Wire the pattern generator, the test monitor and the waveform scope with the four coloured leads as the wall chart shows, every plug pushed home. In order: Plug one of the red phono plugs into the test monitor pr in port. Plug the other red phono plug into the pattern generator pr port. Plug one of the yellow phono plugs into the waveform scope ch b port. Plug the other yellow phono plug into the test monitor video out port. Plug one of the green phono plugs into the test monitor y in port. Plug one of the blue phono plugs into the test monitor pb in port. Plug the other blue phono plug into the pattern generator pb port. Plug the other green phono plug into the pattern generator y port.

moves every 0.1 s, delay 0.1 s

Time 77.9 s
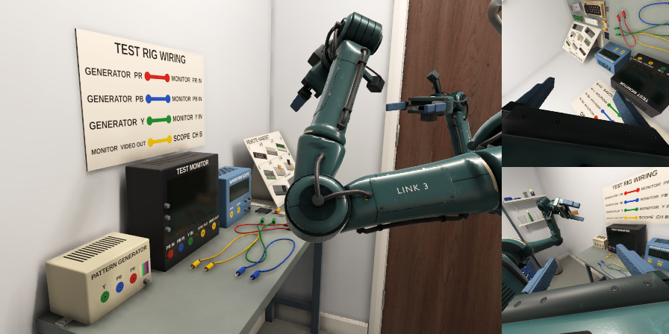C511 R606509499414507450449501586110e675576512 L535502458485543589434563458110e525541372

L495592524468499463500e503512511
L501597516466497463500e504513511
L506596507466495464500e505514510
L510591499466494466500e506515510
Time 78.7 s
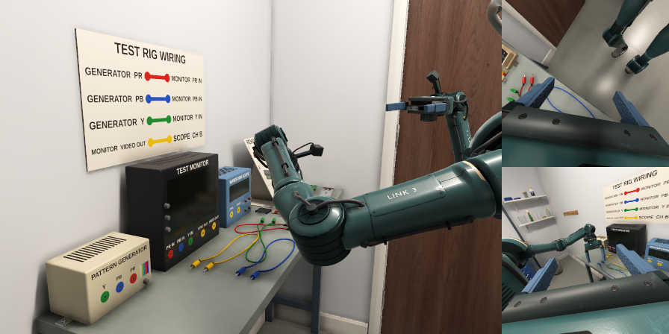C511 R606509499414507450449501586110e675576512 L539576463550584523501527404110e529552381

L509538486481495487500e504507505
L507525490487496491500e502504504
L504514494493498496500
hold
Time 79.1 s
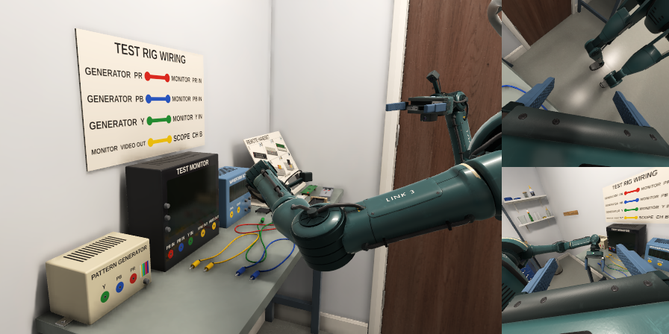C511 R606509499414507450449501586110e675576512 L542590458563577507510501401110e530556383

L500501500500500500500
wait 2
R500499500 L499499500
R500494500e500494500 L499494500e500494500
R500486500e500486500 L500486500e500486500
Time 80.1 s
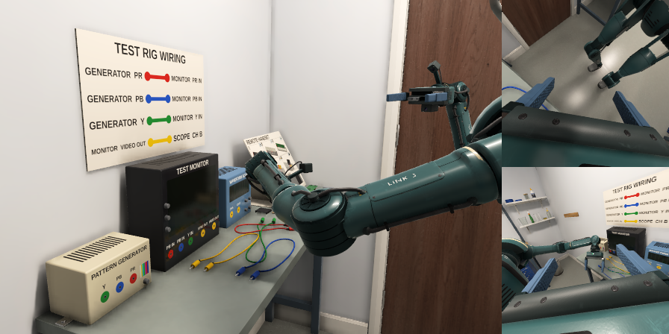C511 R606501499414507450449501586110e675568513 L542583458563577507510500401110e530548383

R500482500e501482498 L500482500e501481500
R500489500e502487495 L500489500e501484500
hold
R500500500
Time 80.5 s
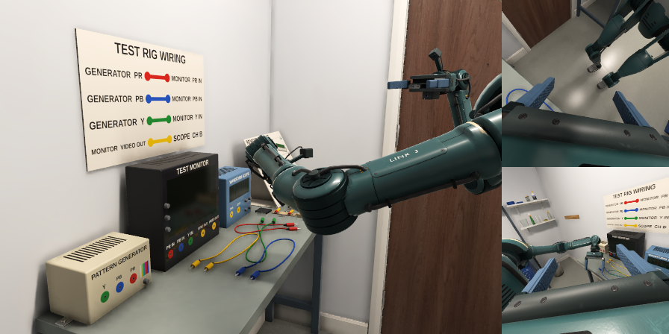C511 R606493499414507450449501586110e675560513 L542575458563577507510500401110e530540383

L500501500
hold
hold
B501499500
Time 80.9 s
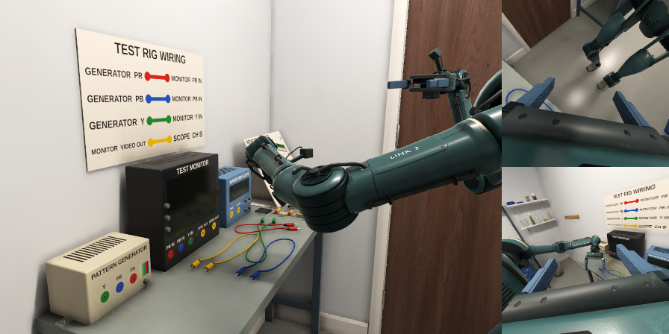C511 R606493499414507450449501586110e675560512 L542575458563577507510500401110e530540383

B505495501
B511490502
B517484503
B522479504
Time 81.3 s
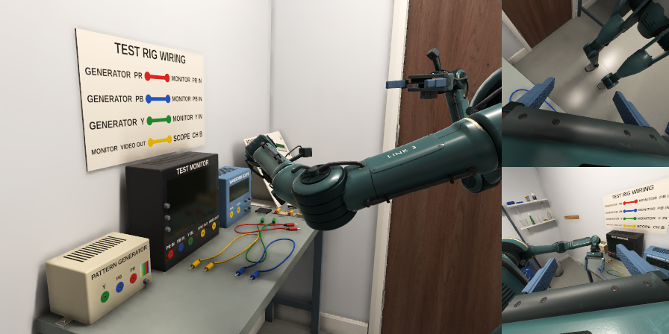C511 R606493503414507449449501586110e675560515 L542575461563577507511500401110e530540385

B527474505
B532471505
B535468505
B537465506
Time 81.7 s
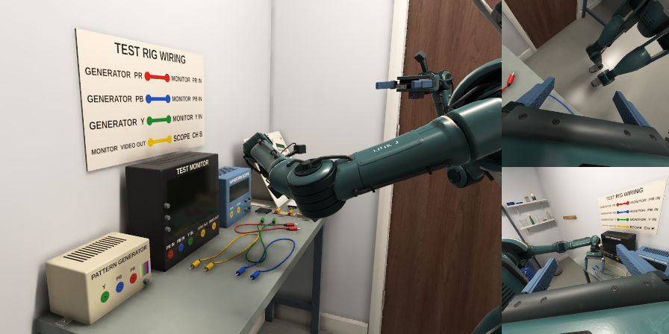C511 R603493519415507448448501585110e672560530 L540575476563577508512500401110e530540399

B539463507
B540463507
B540463507
B539464507
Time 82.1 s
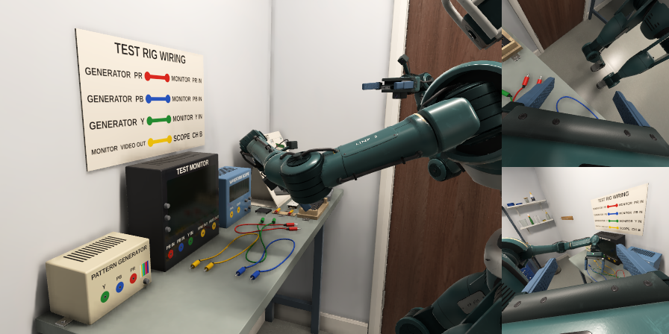C511 R600493541416507446446501584110e668560553 L537575497563577509514500401110e528540419

B537465506
B535467506
B531471505
B527475505
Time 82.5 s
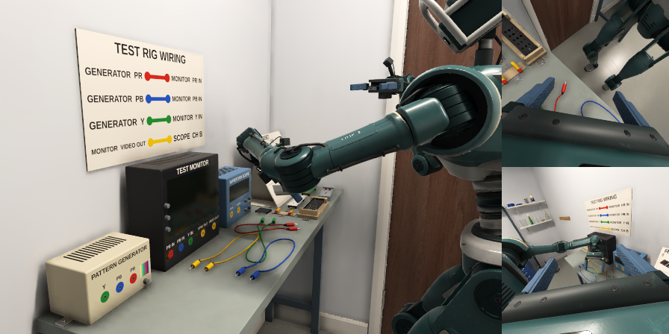C511 R596493561417507445445501583110e664560575 L534575516563577510516500401110e527540438

B522479504
B517484503
B511489502
B506495501
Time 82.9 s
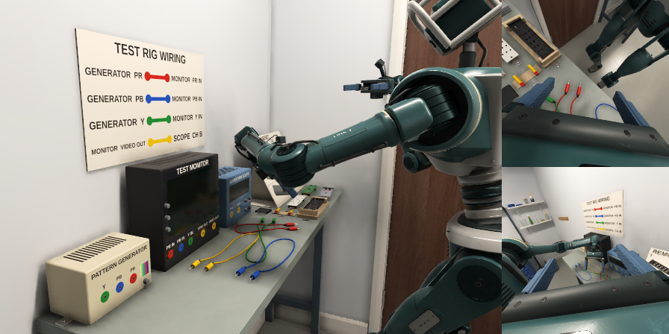C511 R593493572418507444444501583110e661560589 L532575527563577511517500401110e526540450

hold
hold
hold
hold
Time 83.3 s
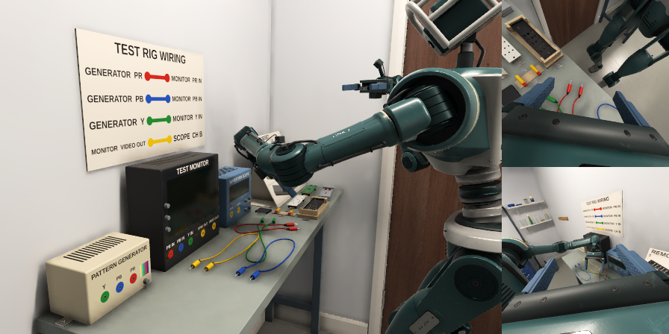C511 R593493573418507444444501583110e661560591 L532575528563577511517500401110e525540452

hold
hold
L501505500500500500460
L502510500500500500460
L503517501500501500460
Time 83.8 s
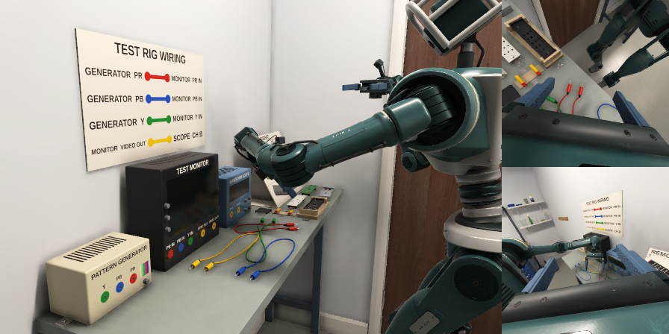C511 R593493573418507444444501583110e661560591 L532577528563577511517500401105e525540452

L504521501500501500460
L505524500500501500460
L505526500500501500460
L505526501500502500460
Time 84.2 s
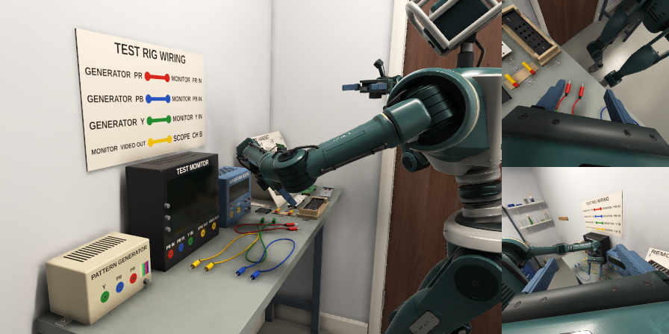C511 R593493573418507444444501583110e661560591 L534586528563577510516500401069e527544452

L505527501500502500462
L504526501
L503526500
L502524500
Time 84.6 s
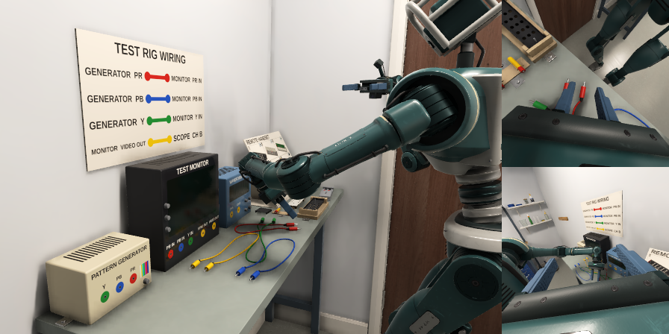C511 R593493573418507444444501583110e661560591 L536597528563577509513500401033e530548454

L501521500500501501500
L500515500
L500510500500500500500
L500507500
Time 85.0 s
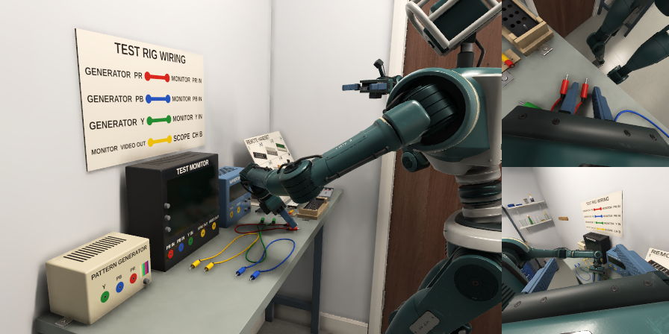C511 R593493573418507444444501583110e661560591 L536605528563577508513500401026e532551456

L500505500
hold
hold
hold
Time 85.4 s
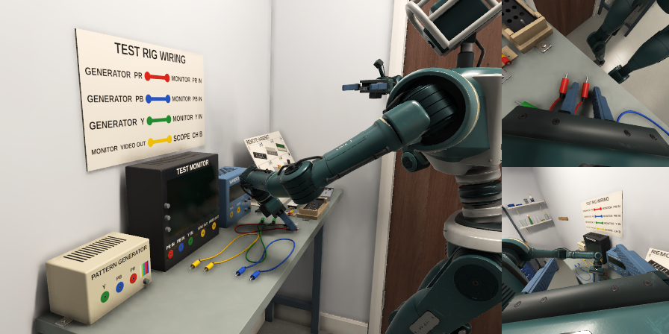C511 R593493573418507444444501583110e661560591 L536606528563577508513500401026e532552456

L501502500
L501504500500499500500
hold
hold
hold
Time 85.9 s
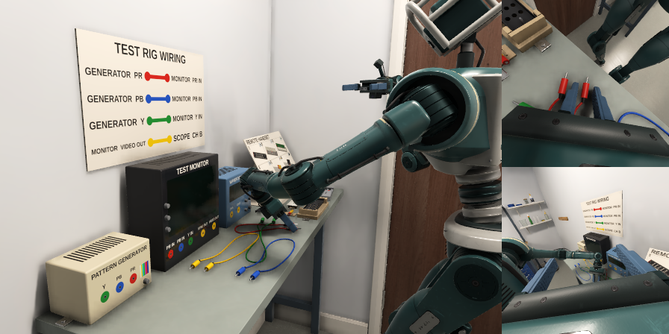C511 R593493573418507444444501583110e661560591 L537608528563577509514500401026e532552456

L500500500500500500474
hold
hold
hold
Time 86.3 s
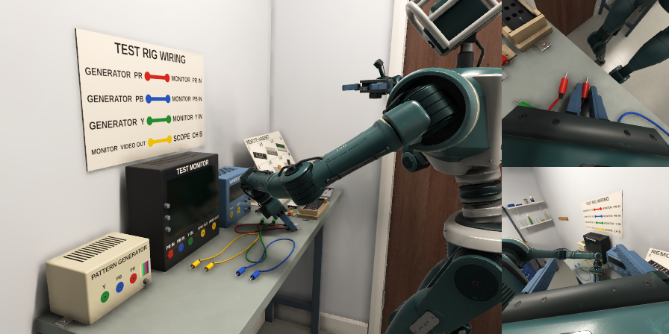C511 R593493573418507444444501583110e661560591 L537608528563577509514500401012e532552456

hold
hold
L500497500
L500492500
L500484500
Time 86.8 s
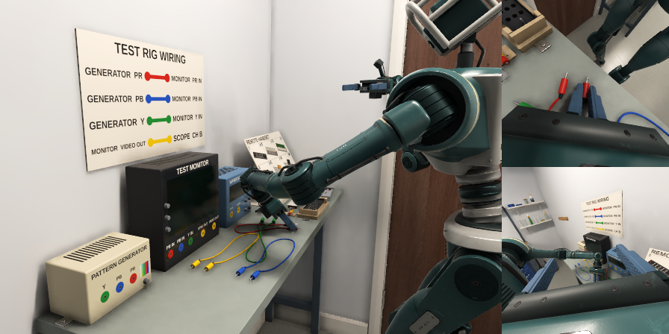C511 R593493573418507444444501583110e661560591 L537607528563577509514500401011e532552456

L500477500e493490495
L500469501500495499500
L500461504500486498500
L500455507501477497500
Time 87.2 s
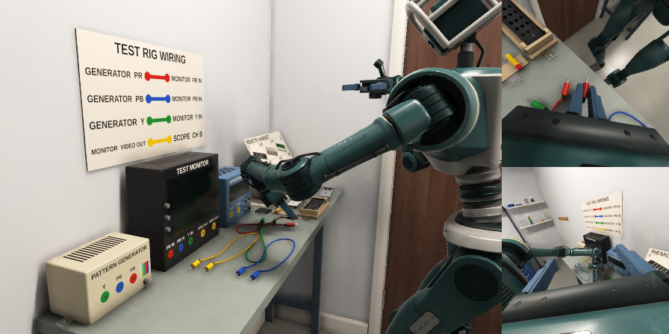C511 R593493573418507444444501583110e661560591 L536596529563577512519500402011e530549453

L499452509501470497500
L498452511502466496500
L498452512502465496500
L498455513502466496500e497488474
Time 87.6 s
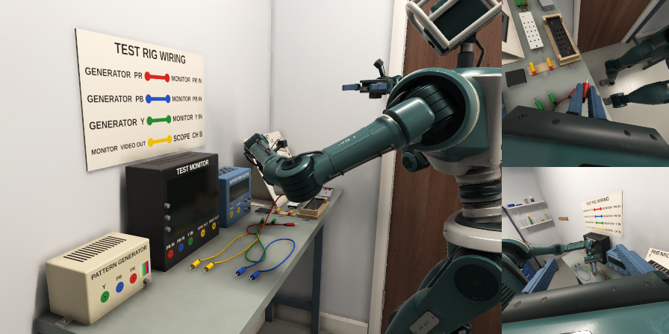C511 R593493573418507444444501583110e661560591 L536576533554574540559501420011e528546441

L497456514503466497500
L496458515504465498500
L495459515504465498500
L495459515504465498500
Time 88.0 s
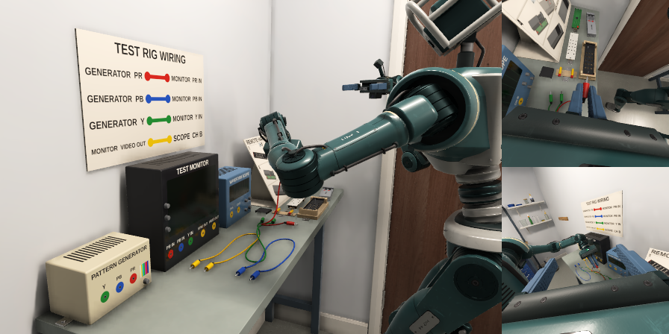C511 R593493573418507444444501583110e661560591 L535557539529570565591501458011e527541431

L495459514504465498500
L494459511503465499500
L493458509503465500500
L493456508504465500500
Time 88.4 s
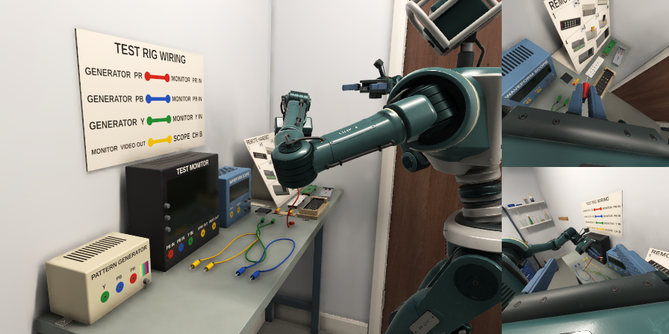C511 R593493573418507444444501583110e661560591 L532540544494566575600501507011e524536434

L493455506505465501500
L493453504504465502500
L493451502503465502500
L494447500503468502500e499453549
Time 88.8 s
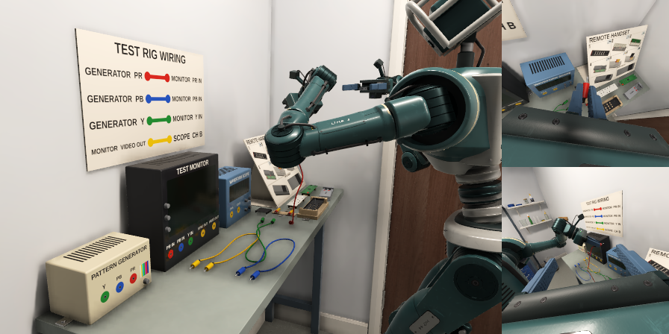C511 R593493573418507444444501583110e661560591 L530520546456560567584500554011e521529451

L496442499502474502500e500433534
L497441499501482501500e502425515
L499444499e505431500
L499451499501498500500e508444493
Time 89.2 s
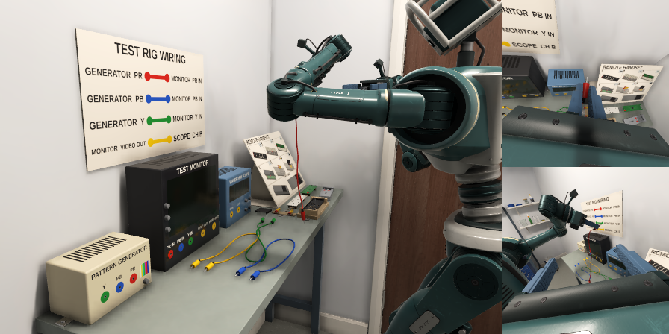C511 R593493573418507444444501583110e661560591 L528497546436558550561500579011e522504466

L499457500e509453489
L500466500e509463490
L500474500e508472492
L500482500e506480494
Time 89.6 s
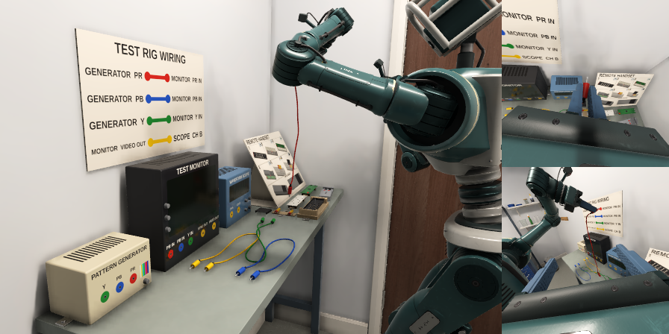C511 R593493573418507444444501583110e661560591 L528480546435557550561500579011e525483463

L500488500
L500493500
hold
L500499500
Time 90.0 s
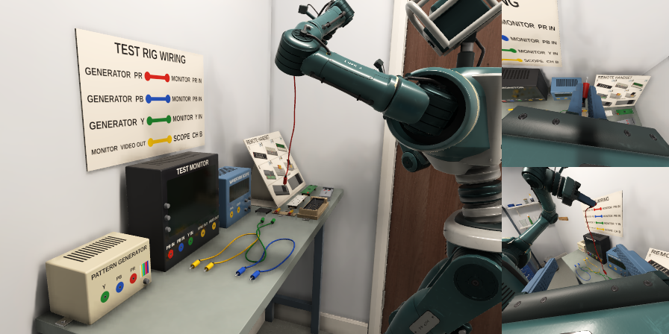C511 R593493573418507444444501583110e661560591 L528475546435557550561499579011e527478461

hold
hold
hold
hold
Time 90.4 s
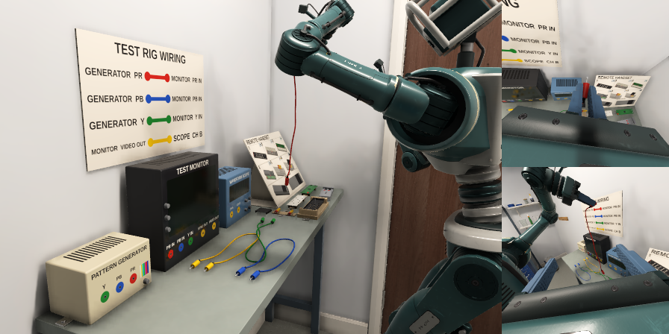C511 R593493573418507444444501583110e661560591 L528475545435557550561499579011e527477462

hold
hold
hold
hold
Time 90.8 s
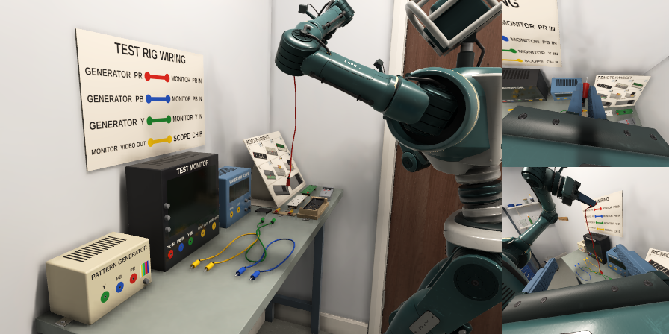C511 R593493573418507444444501583110e661560591 L528475545435557550561499579011e527478462

hold
hold
hold
hold
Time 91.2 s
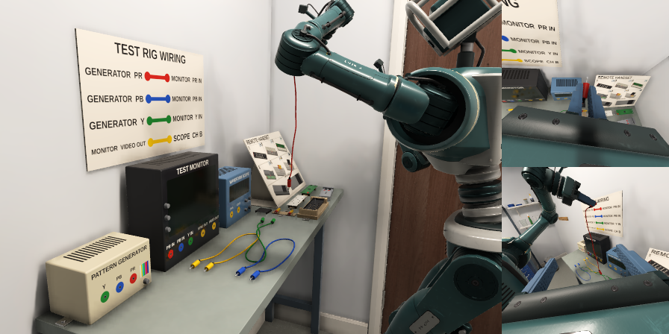C511 R593493573418507444444501583110e661560591 L528475545435557550561500579011e527478462

hold
hold
hold
hold
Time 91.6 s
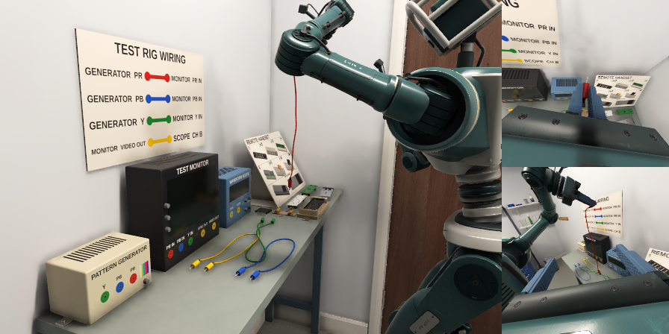C511 R593493573418507444444501583110e661560591 L528475545435557550561500579011e527478462

hold
hold
hold
hold
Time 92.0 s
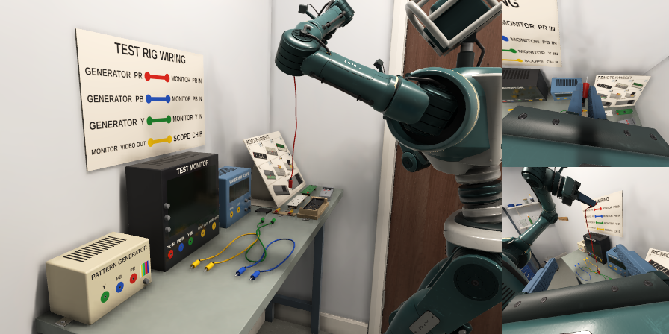C511 R593493573418507444444501583110e661560591 L528475545435557550561500579011e527478462

hold
hold
hold
hold
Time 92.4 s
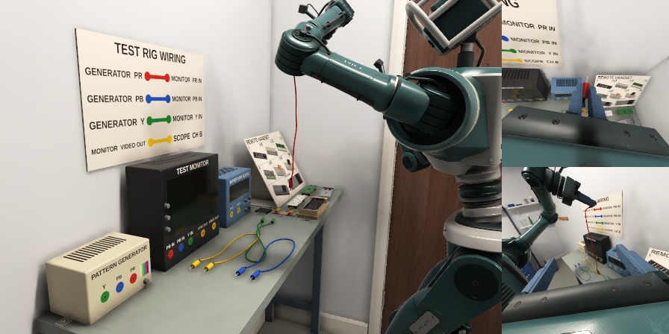C511 R593493573418507444444501583110e661560591 L528475545435557550561499579011e527478462

hold
hold
hold
hold
hold
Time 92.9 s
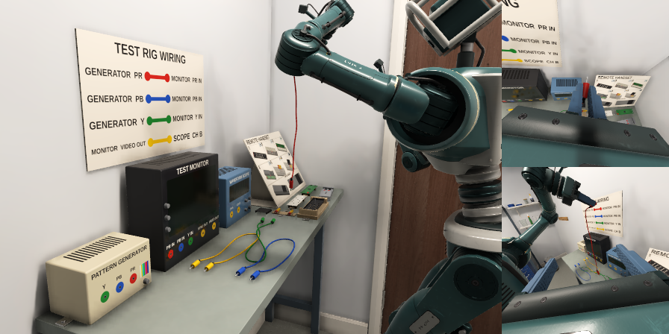C511 R593493573418507444444501583110e661560591 L528475545435557550561499579011e527478462

hold
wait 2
L497500494
L494500488
L491500479
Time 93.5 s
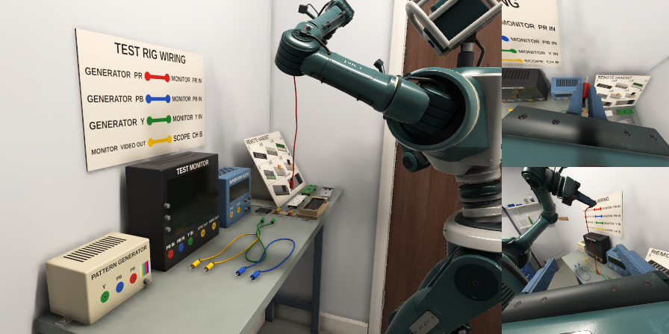C511 R593493573418507444444501583110e661560591 L528475545435557550561500579011e527478461

L488500473
L485500466
L482500459499500500500
L478500451e496513451
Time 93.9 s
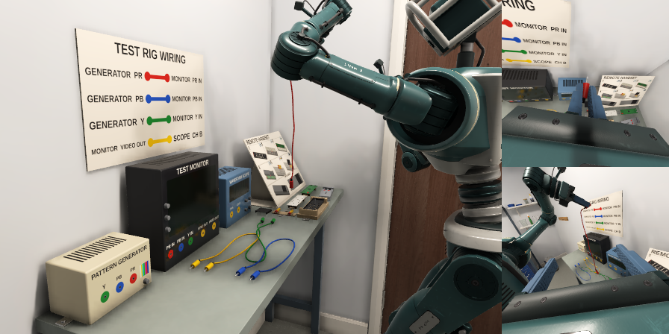C511 R593493573418507444444501583110e661560591 L523475534435557551561499579011e524481451

L475500445e499516444
L472500437e504520438
L469500431e511523433
L466500423
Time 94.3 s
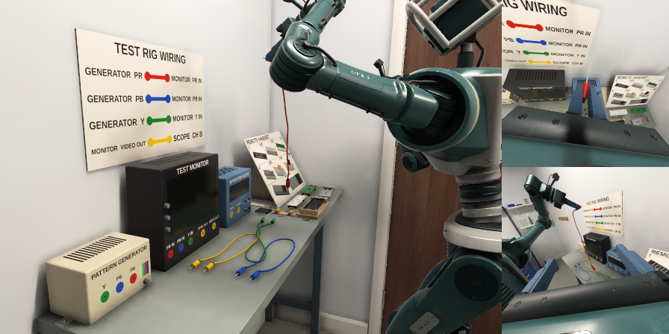C511 R593493573418507444444501583110e661560591 L513475511435557550562500579011e523488428

L463500417
L462500414
L462500414
L462499414
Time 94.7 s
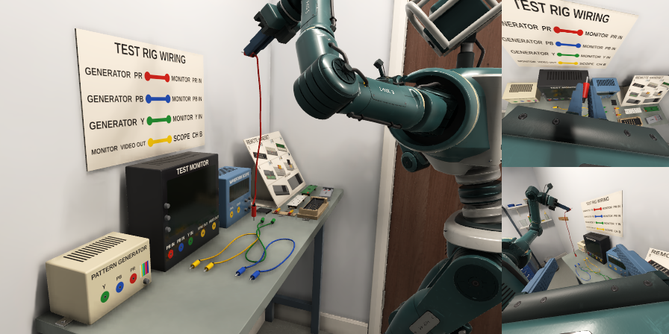C511 R593493573418507444444501583110e661560591 L498475477436557551562500579011e534500399

L462499415
L464500420
L467500427
L471500435
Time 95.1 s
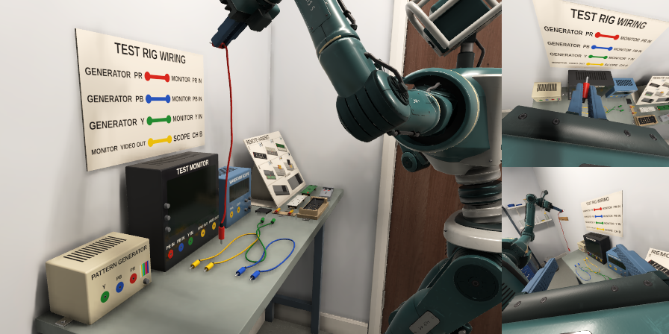C511 R593493573418507444444501583110e661560591 L482475441436557551562499579011e547506385

L473500442
L476500449
L479501456
L483504464
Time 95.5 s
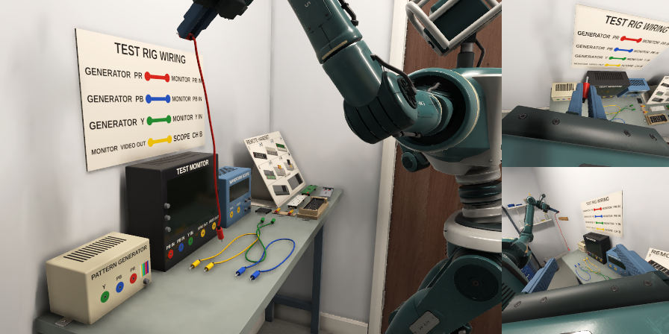C511 R593493573418507444444501583110e661560591 L471475416436557551562500579011e548506384

L486508471
L489514479
L493521485
Re501500500 L497528493e517511486
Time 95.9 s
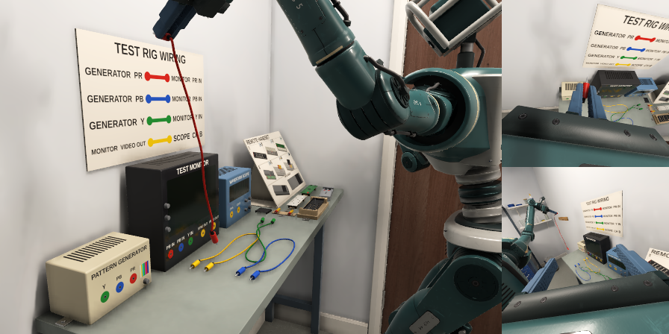C511 R593493573418507444444501583110e661560591 L465479402435557550561500579011e547505385

L499533501e522513484
L500540508
L501546511500499499500
L502550516499498498500
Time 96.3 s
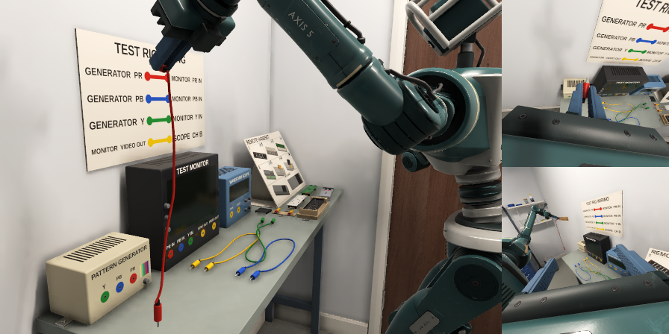C511 R593493573418507444444501583110e661560591 L464493402435557550561501579011e556510378

L503552521498498497500
L503552526498498497500
L503551528498497497500e513506495
L503550530498496496500
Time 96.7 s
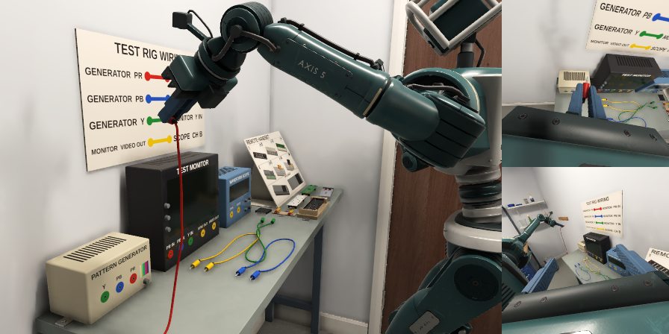C511 R593493573418507444444501583110e661560591 L465514410435561546558500581011e567514373

L503548532498496496500
L503548532497496496500
L503548532497496496500
L503549531497496496500
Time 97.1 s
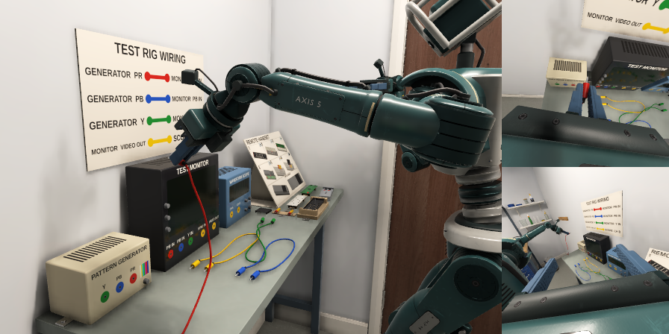C511 R593493573418507444444501583110e661560591 L466535423436566540553500585011e569513372

L503550530498496496500e485497507
L503551528498496496500e481499509
L503551526498496496500e480499510
L503554523498496496500
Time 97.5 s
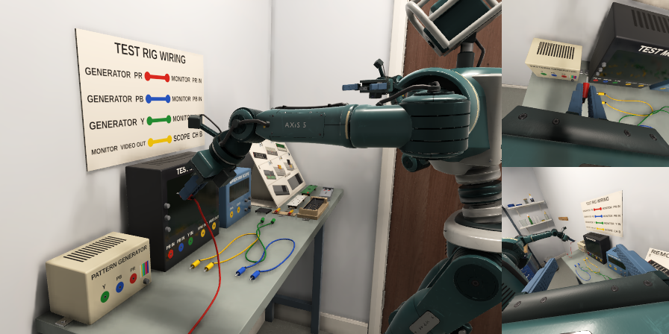C511 R593493573418507444444501583110e661560591 L467556436438570534548500588011e563511375

L502554521498496497500
L500554520498496497500
L498553520498496496500
L495546520498497497500
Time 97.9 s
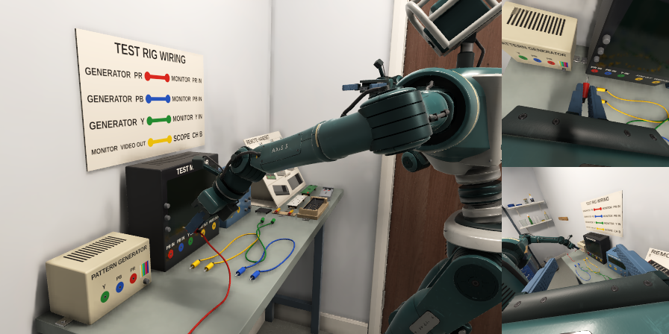C511 R593493573418507444444501583110e661560591 L467579446440574529543501590011e551511382

L493537519499497498500
L492526517
L491518514500499499500
L492511510
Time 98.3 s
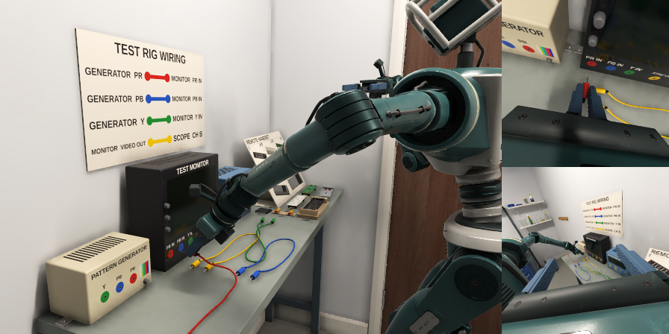C511 R593493573418507444444501583110e661560591 L464596454441577525540501592011e539512393

L495507507
hold
hold
L500500500
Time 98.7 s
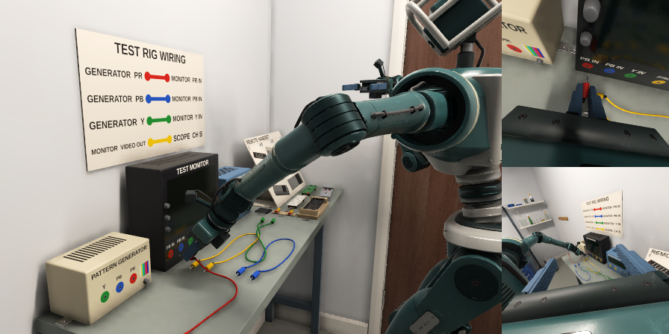C511 R593493573418507444444501583110e661560591 L462599457442577525540501592011e535514397

hold
L499500500
L497499499
L495499499
L495499499
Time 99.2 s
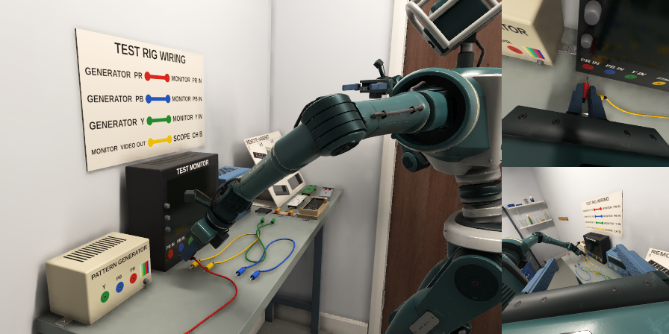C511 R593493573418507444444501583110e661560591 L461599457442577525540501592011e535514397

L495500501
L495500501
L495500502
L495500502
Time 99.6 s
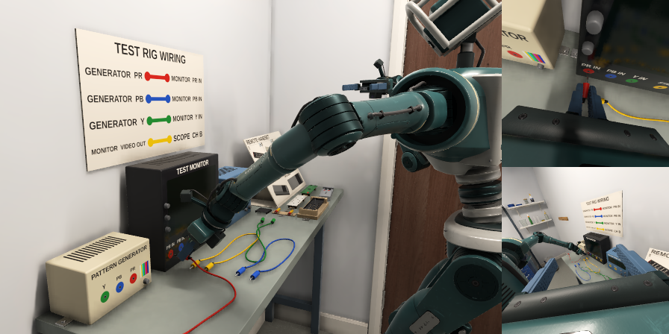C511 R593493573418507444444501583110e661560591 L459599457442577525540501592011e534514398

L494500503
L494500503
L495500502
L495499502
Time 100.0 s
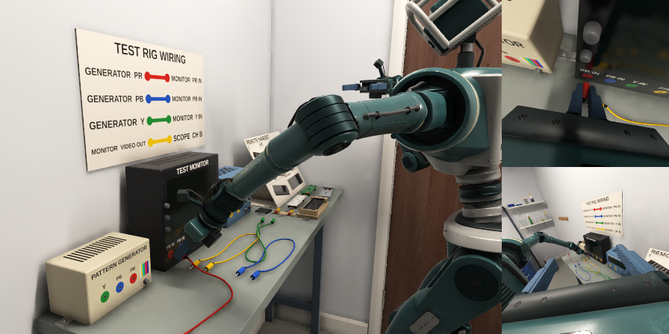C511 R593493573418507444444501583110e661560591 L457599458442577525540501592011e533514400

L495499502
L494500503e496498506
L493500503501500501500e496497506
L492500504
